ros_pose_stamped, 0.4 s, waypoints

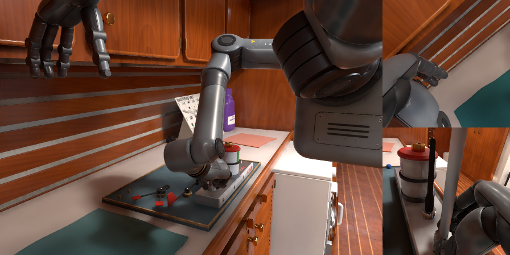R 377 -54 69, 32 -44 -84, -62 -77 17, 16, tips 16 29 123, 25 60 124, 6 63 125, -14 43 56. L 428 335 397, 1 0 -100, -100 0 -1, 96, tips 17 13 122, 29 -106 123, 6 -107 125, -18 -107 121. Base. Camera 48 630 390, 49 -85 -20, -87 -50 -1
right_pose: {position: {x: 0.3766, y: -0.0544, z: 0.0692}, orientation: {x: 0.911, y: -0.298, z: 0.229, w: 0.167}}
right_gripper: {position: 0.0155}
right_thumb: {thumb_x: 0.0164, thumb_y: 0.0293, thumb_z: 0.1233}
right_index: {index_x: 0.0247, index_y: 0.0601, index_z: 0.1240}
right_middle: {middle_x: 0.0056, middle_y: 0.0626, middle_z: 0.1245}
right_ring: {ring_x: -0.0136, ring_y: 0.0428, ring_z: 0.0563}
left_pose: {position: {x: 0.4279, y: 0.3351, z: 0.3969}, orientation: {x: -0.707, y: 0.707, z: -0.003, w: 0.001}}
left_gripper: {position: 0.0960}
left_thumb: {thumb_x: 0.0169, thumb_y: 0.0126, thumb_z: 0.1220}
left_index: {index_x: 0.0291, index_y: -0.1060, index_z: 0.1235}
left_middle: {middle_x: 0.0056, middle_y: -0.1069, middle_z: 0.1246}
left_ring: {ring_x: -0.0180, ring_y: -0.1070, ring_z: 0.1210}
base: {forward: 0.0000, left: 0.0000, turn_left: 0.000}

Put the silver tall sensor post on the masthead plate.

right_pose: {position: {x: 0.3773, y: -0.0551, z: 0.0691}, orientation: {x: 0.866, y: -0.412, z: 0.206, w: 0.194}}
right_gripper: {position: 0.0006}
right_thumb: {thumb_x: 0.0176, thumb_y: 0.0465, thumb_z: 0.1182}
right_index: {index_x: 0.0247, index_y: 0.0566, index_z: 0.1230}
right_middle: {middle_x: 0.0056, middle_y: 0.0491, middle_z: 0.1177}
right_ring: {ring_x: -0.0135, ring_y: 0.0428, ring_z: 0.0562}
left_pose: {position: {x: 0.4284, y: 0.3348, z: 0.3968}, orientation: {x: -0.707, y: 0.707, z: -0.003, w: 0.001}}
